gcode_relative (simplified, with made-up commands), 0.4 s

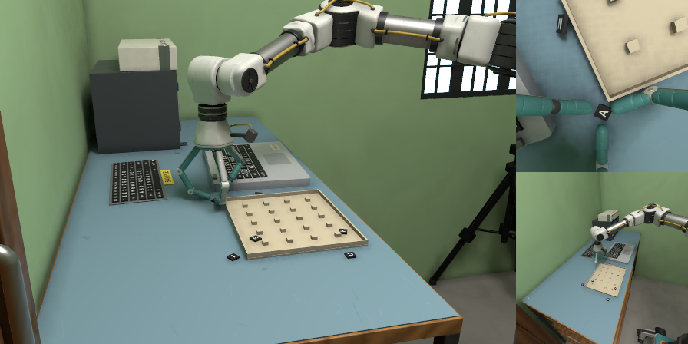R 687 -275 -18, 0 0 -100, 79 61 0, 23, tips 0 -18 167, 16 9 167, -16 9 167. Base. Camera 796 733 415, -19 -93 -33, -98 20 0

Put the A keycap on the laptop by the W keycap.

G91 G1 X-0.8 Y-0.4 Z-1.0 A0.0 B0.0 C0.0 S17.7
M100 (thumb) 0.0 3.8 -0.2
M100 (index) -2.9 -1.4 -0.2
M100 (middle) 3.0 -1.6 -0.8
